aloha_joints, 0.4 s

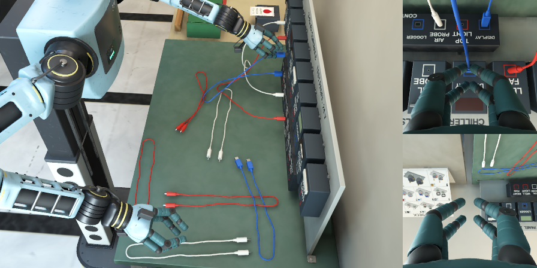R joints 69 122 -126 135 -62 -22 41, 331 -419 227, 85 0 -53, 0 100 0, 14, tips 19 -15 131, 19 15 131, -19 15 131, -19 -15 131. L joints 12 55 -30 104 12 -39 -40, 593 328 219, 85 0 -53, 0 100 0, 2, tips 18 7 131, 19 -11 132, -19 -7 130, -19 6 130. Torso joints 900. Base. Camera 429 -842 1112, -6 64 -76, 100 9 0
[0.208, 0.954, -0.522, 1.811, 0.214, -0.672, -0.701, 0.02, 0.018, 0.007, 0.131, 0.019, -0.011, 0.132, -0.019, -0.007, 0.130, -0.019, 0.006, 0.130, 1.207, 2.136, -2.199, 2.348, -1.090, -0.383, 0.720, 0.12, 0.019, -0.015, 0.131, 0.019, 0.015, 0.131, -0.019, 0.015, 0.131, -0.019, -0.015, 0.131, 0.900, 0.000, 0.000, 0.000]

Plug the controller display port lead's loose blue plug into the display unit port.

[0.230, 0.945, -0.531, 1.786, 0.232, -0.663, -0.715, 0.00, 0.018, 0.003, 0.129, 0.019, -0.002, 0.129, -0.019, -0.002, 0.128, -0.019, 0.002, 0.128, 1.206, 2.134, -2.198, 2.348, -1.087, -0.383, 0.719, 0.12, 0.019, -0.016, 0.131, 0.019, 0.015, 0.131, -0.019, 0.015, 0.131, -0.019, -0.015, 0.131, 0.900, 0.000, 0.000, 0.000]
